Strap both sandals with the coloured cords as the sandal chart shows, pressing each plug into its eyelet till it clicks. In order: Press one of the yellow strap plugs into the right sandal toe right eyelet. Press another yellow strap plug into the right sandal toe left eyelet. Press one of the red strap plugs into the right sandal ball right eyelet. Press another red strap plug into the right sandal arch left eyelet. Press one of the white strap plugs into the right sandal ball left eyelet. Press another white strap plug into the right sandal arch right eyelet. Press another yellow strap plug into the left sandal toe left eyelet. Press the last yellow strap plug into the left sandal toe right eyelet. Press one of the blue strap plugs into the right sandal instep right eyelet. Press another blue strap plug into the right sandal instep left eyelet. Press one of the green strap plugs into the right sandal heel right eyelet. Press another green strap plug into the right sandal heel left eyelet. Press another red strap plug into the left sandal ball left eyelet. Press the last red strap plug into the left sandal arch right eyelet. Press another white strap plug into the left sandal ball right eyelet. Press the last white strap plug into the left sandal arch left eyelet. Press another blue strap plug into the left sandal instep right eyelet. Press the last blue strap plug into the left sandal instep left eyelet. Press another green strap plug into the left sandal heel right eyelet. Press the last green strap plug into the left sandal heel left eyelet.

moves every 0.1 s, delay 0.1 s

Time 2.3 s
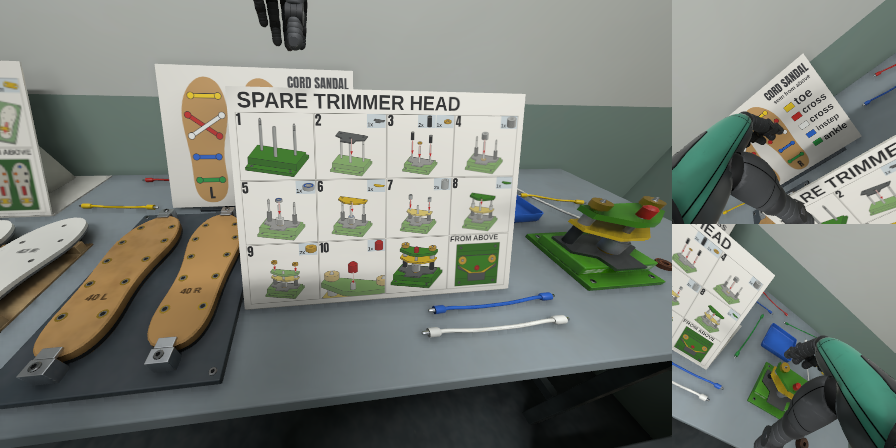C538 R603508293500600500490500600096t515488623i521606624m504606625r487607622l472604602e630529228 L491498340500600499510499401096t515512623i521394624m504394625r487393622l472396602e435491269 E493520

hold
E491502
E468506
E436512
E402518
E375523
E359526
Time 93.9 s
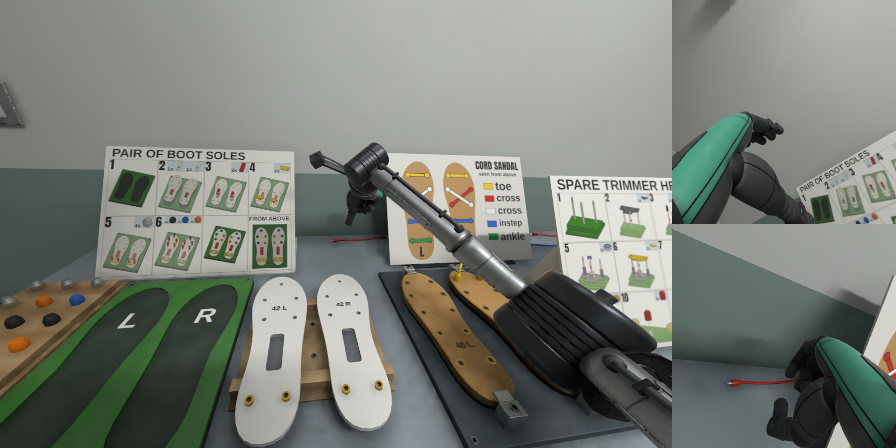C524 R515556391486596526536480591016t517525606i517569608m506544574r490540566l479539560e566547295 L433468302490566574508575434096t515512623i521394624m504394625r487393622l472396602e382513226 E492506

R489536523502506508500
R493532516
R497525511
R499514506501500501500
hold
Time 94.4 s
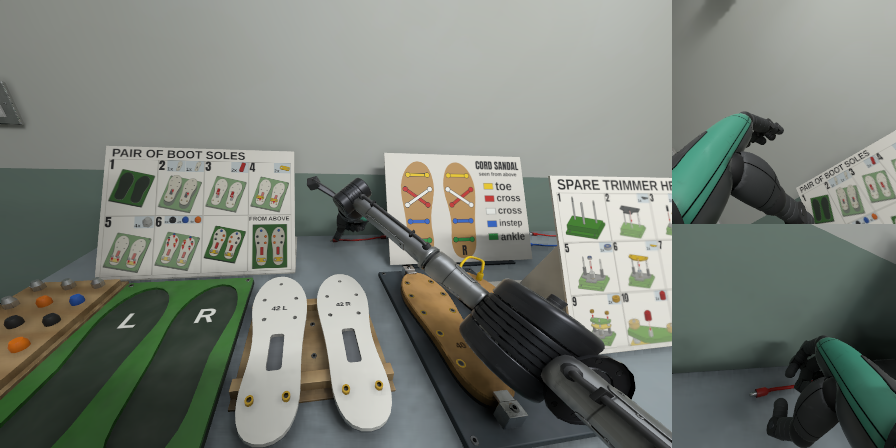C524 R510572401479593529544483588016t517525606i517569608m506544574r490540566l479539560e556550295 L433468302490566574508575434096t515512623i521394624m504394625r487393622l472396602e382513226 E492506

hold
hold
R500505503t501502500i501497500
R499511507i500498499
R498514508i500498500
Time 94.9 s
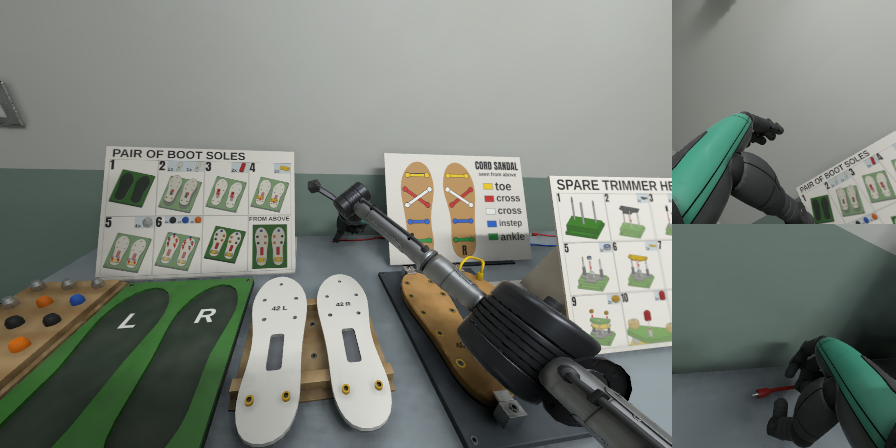C524 R510575402478593529544483588014t517527606i518567607m506544574r490540566l479539560e555551295 L433468302490566574508575434096t515512623i521394624m504394625r487393622l472396602e382513226 E492506

R498512507t500502499i500498499r500500499l500500499
R499507503t500505498i501495498m500500497r500500497l500500498
Rt500499500i500499500m500499500r499500500l500501500
Rt500499501i500501501m500500501r500500501l500500501
hold
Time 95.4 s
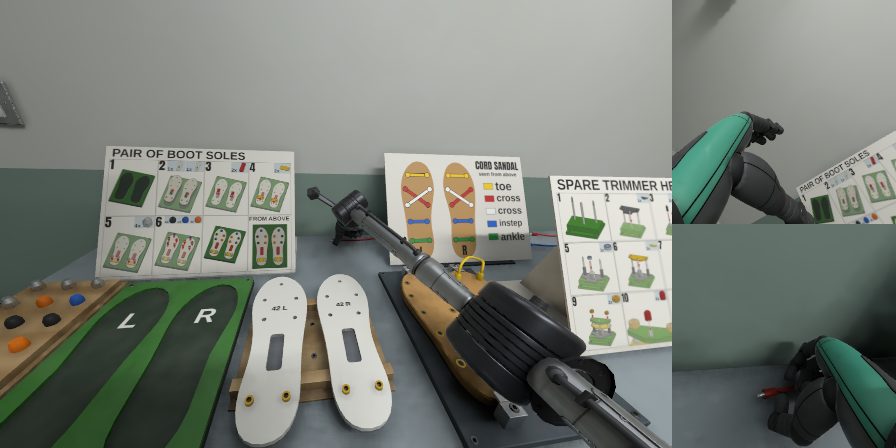C524 R509578404478593529544483588011t517528606i518565607m506543574r490540565l479539559e552551295 L433468302490566574508575434096t515512623i521394624m504394625r487393622l472396602e382513226 E492506

R500500500
R500501501
R500502501
R500502500
R500502500
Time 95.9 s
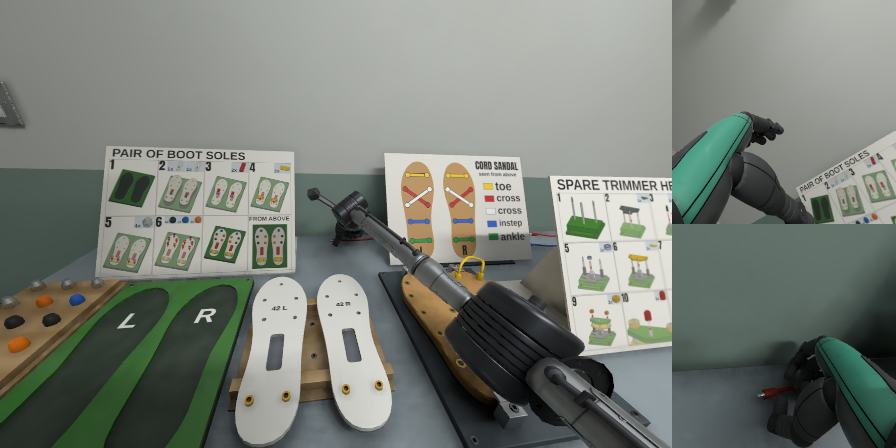C524 R509579404478593529544483588012t517528606i518566608m506543574r490540566l478539560e552551294 L433468302490566574508575434096t515512623i521394624m504394625r487393622l472396602e382513226 E492506

R500502501
R499502501
R499502501
R500502500
R501502500
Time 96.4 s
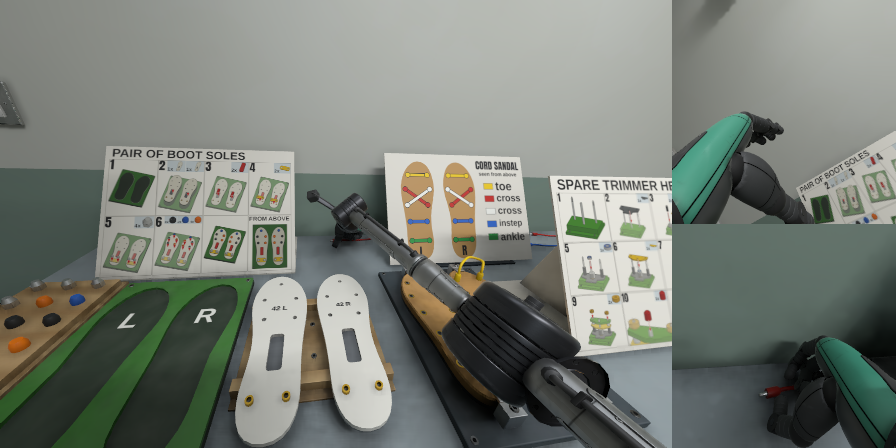C524 R509580405478593529544483588012t517528606i518566608m506543574r490540566l478539560e551551294 L433468302490566574508575434096t515512623i521394624m504394625r487393622l472396602e382513226 E492506

R501502501
R501503501
R500499500
hold
hold
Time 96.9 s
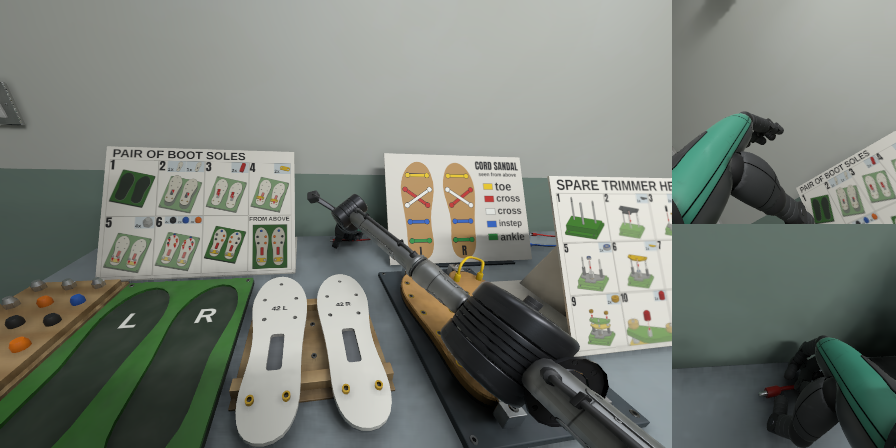C524 R509580405478593529544483588012t518528606i518566608m506543574r490540566l478539560e551551294 L433468302490566574508575434096t515512623i521394624m504394625r487393622l472396602e382513226 E492506

hold
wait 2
R499499499
R498499499
R498499499500500499500
R498500499
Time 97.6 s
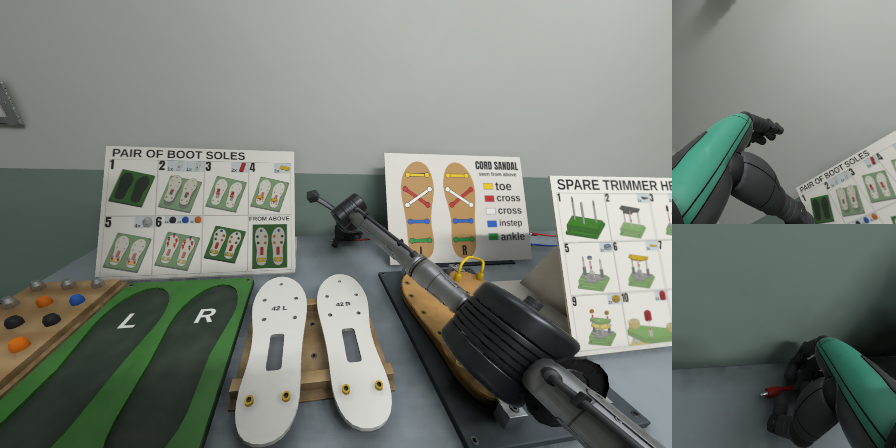C524 R509580405478593529544483588012t518528606i518566608m506543574r490540566l478539560e551551294 L433468302490566574508575434096t515512623i521394624m504394625r487393622l472396602e382513226 E492506

R499502499
R500503499
hold
hold
R500502500t500502500i500497500
Rt499504500i500495500
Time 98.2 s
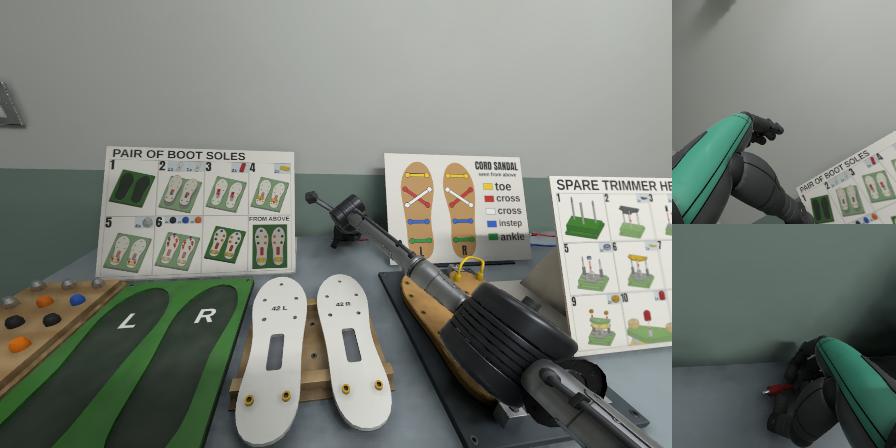C524 R508580405479593529544482588011t518529606i518566608m506543574r490540566l478539560e550551294 L433468302490566574508575434096t515512623i521394624m504394625r487393622l472396602e382513226 E492506

hold
Rt500504500i501495500
Ri501495500
Ri501495500
Rt499502500i500495500
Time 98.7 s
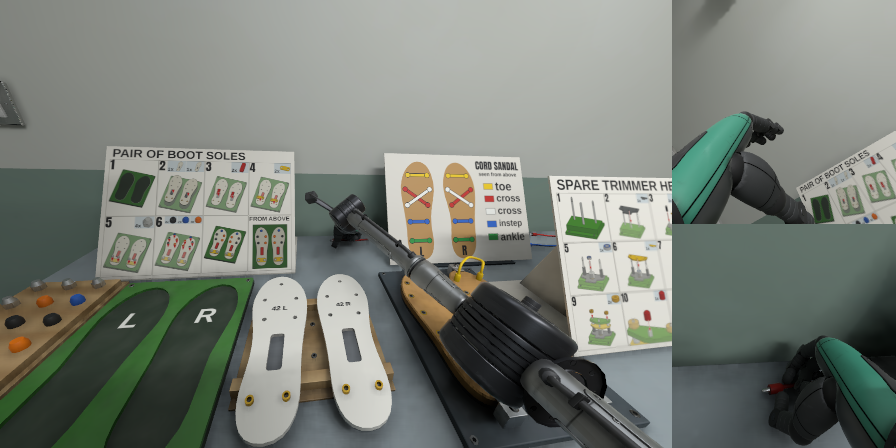C524 R508581405479593529544482588003t518533606i519559608m506543574r490540566l478539560e550551294 L433468302490566574508575434096t515512623i521394624m504394625r487393622l472396602e382513226 E492506

Rt499503500i500495500
Rt499503500i500495500
Rt500498500i501495499
Rt500499500i500499499
Rt501507497i502493495m500500498r500500499l501500498
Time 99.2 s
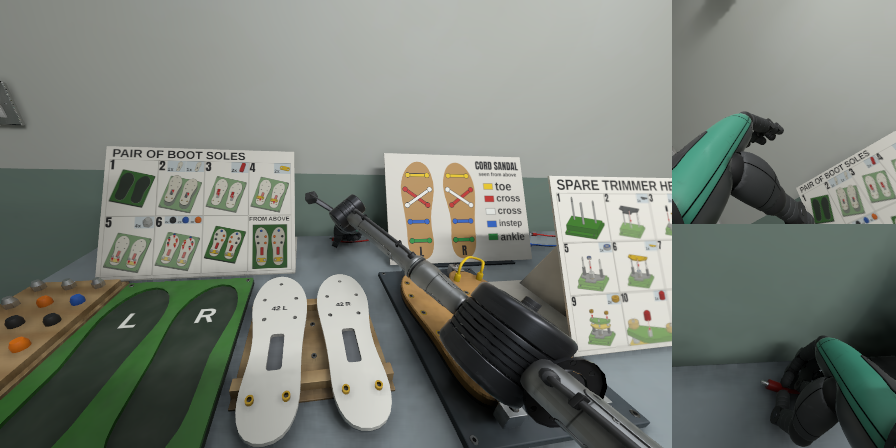C524 R508581405479593529544482588000t518534606i519554609m506543574r490540566l478539560e550551294 L433468302490566574508575434096t515512623i521394624m504394625r487393622l472396602e382513226 E492506

Rt502514493i503487491m500500497r500500497l501500497
Rt502519490i504483488m500500497
R500500500t502519489m500500497r500500497l501500497
R500495499i504482487m500500497r500500497
R500490497m500500497l501500497
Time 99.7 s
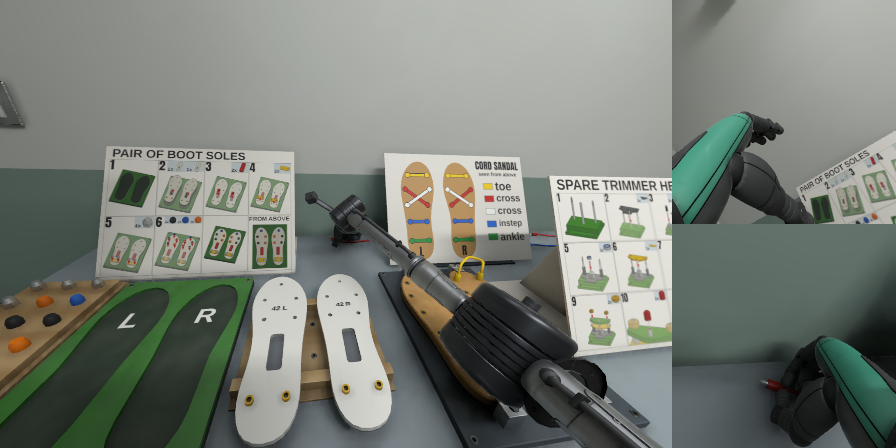C524 R508580404479593529544482588000t518536606i519554609m506544570r490540562l479539556e550551294 L433468302490566574508575434096t515512623i521394624m504394625r487393622l472396602e382513226 E492506

R501485495t501515492i503485490m500500497r500500497
R501484495t501511494i503489493m500500497l500500498
R500489496t500509495i502490494m500500497r500501497l500500498
Rt501508496i502491495m500500497l500501498
Rm500500497
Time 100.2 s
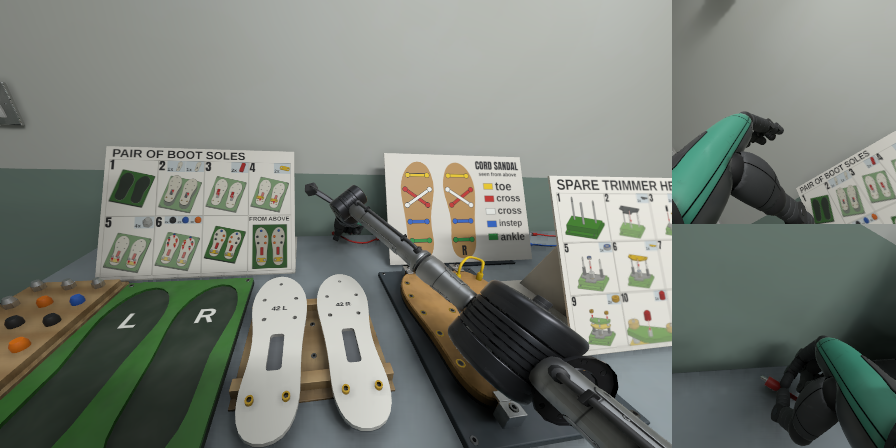C524 R508575403479593530544482588000t518537606i519552608m507544566r491540558l479539553e553550295 L433468302490566574508575434096t515512623i521394624m504394625r487393622l472396602e382513226 E492506

Rm500501498r499501498l500501499
Rt500509495i502491494m500501498l500501499
R500497499m500501499r499501499
R501486496r500502499l500501499
R502475492
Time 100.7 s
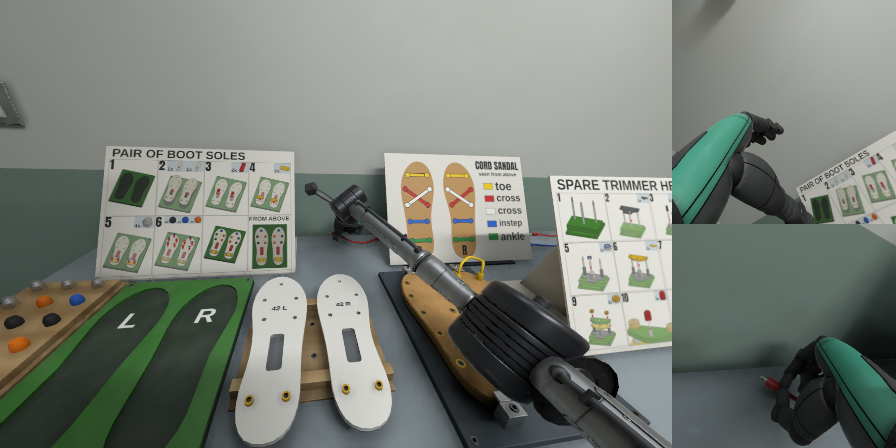C524 R508574402479593529544482588000t518537606i519552609m507545563r490542556l479541551e553550295 L433468302490566574508575434096t515512623i521394624m504394625r487393622l472396602e382513226 E492506

R502471490l500501500
R501476491
R500485495
hold
hold
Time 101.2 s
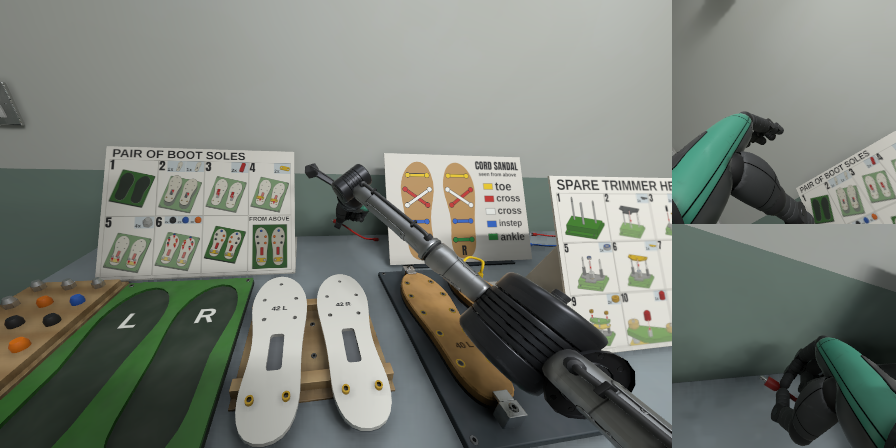C524 R509563399479593530544482588000t518537606i519552609m507545563r490543556l478542551e556548295 L433468302490566574508575434096t515512623i521394624m504394625r487393622l472396602e382513226 E492506

R500500499
hold
hold
hold
hold
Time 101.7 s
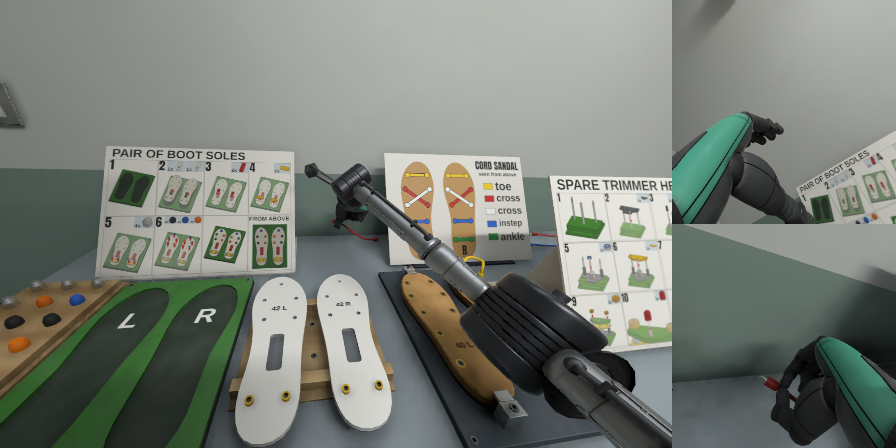C524 R509563399479593529544482588000t518537606i519552609m507545563r490543556l478542551e556548295 L433468302490566574508575434096t515512623i521394624m504394625r487393622l472396602e382513226 E492506

Re504494501
R500499500e507488501
Re508484501
Re508484501
Re507484500
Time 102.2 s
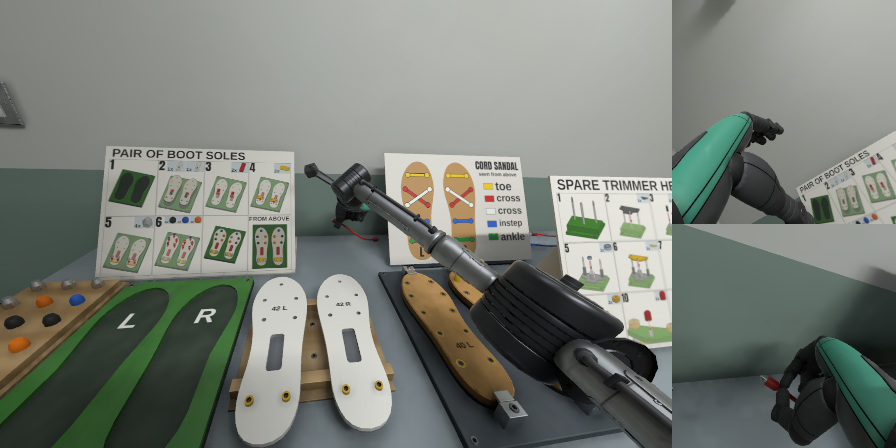C524 R509563399479593530544482588000t518537606i519552609m507545563r490543556l478542551e558544295 L433468302490566574508575434096t515512623i521394624m504394625r487393622l472396602e382513226 E492506

Re506484500
Re504484499
Rt501511495i503489493
Rt500509496i502491494
hold
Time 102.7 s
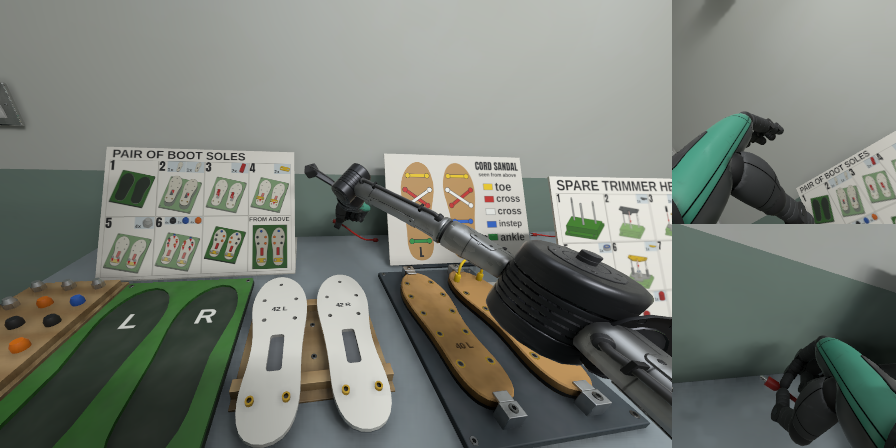C524 R509563399479593530544482588000t518537606i519552609m507545563r490543556l478542551e561537295 L433468302490566574508575434096t515512623i521394624m504394625r487393622l472396602e382513226 E492506

Ri502490493
hold
Rt500509495
Rt500509495
R501498499499499500500
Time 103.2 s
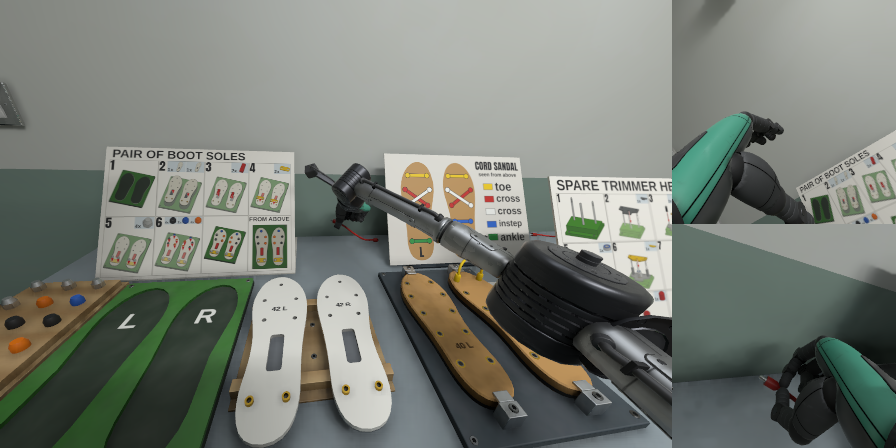C524 R509563399479593529544482588000t518537607i520552609m507545563r490543556l478542551e561537295 L433468302490566574508575434096t515512623i521394624m504394625r487393622l472396602e382513226 E492506

R503492495498496499500
R507484491497492498500
R509477487496487497500
R511473484494484496500
R511471483494483495500t500510494i501489492
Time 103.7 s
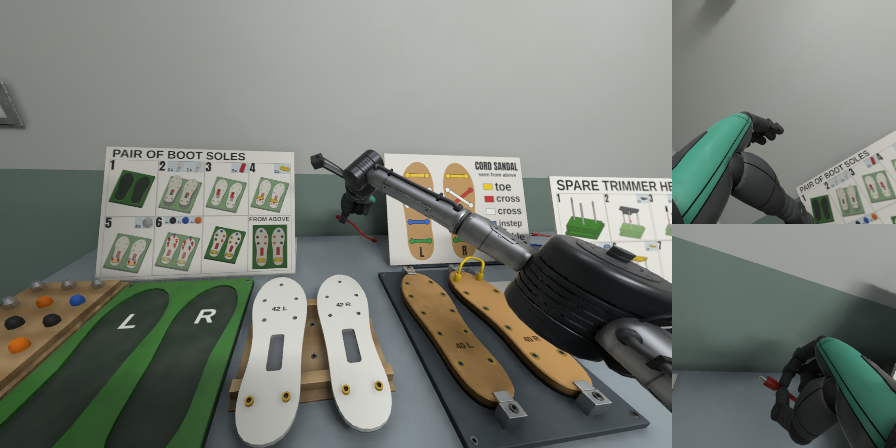C524 R512555393479596520528486595000t519537607i520552609m507545563r490543556l478542551e567534295 L433468302490566574508575434096t515512623i521394624m504394625r487393622l472396602e382513226 E492506

R511471483494483495500
R511472483494483496500t501512493i502488491
R510472483493484496500t500509495i501490493e507483496
R510476483493484495500t501511494i502488492
R508487484494485495500t500509495i502490493
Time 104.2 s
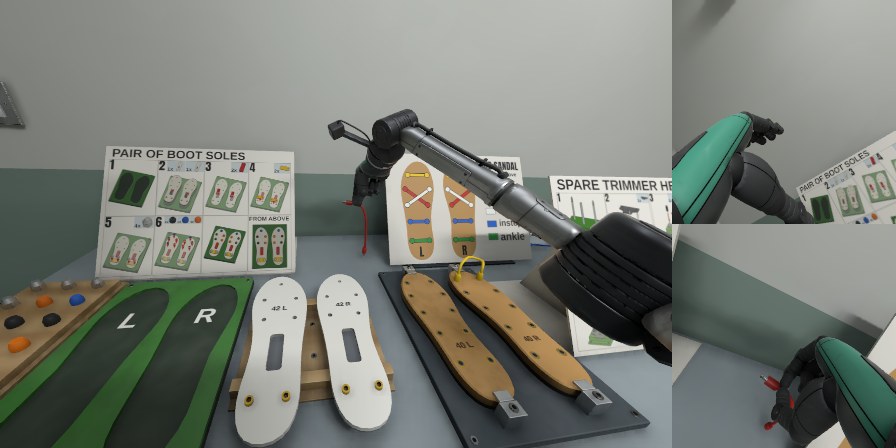C524 R517542385483598505501495600000t518537606i519552609m507545563r490543556l478542551e572528293 L433468302490566574508575434096t515512623i521394624m504394625r487393622l472396602e382513226 E492506

R500513489496489497500
R492537493498494499500
R482548496t500510494i502489492
R476546496t500509495i501490493
R471544496
